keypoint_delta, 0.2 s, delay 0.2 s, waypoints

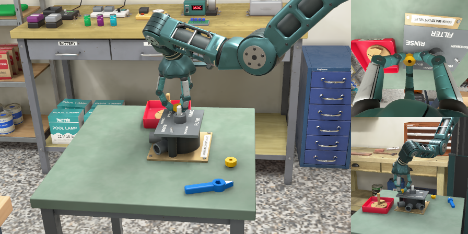R -14 528 1193, 0 100 0, -57 0 -82, 21, tips 0 -18 151, 16 9 152, -17 10 152. Base. Camera 1485, -2 43 90, 100 4 0

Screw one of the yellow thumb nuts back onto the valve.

R500500501503499504497499495t500497500i503502501m498502501 B500500500
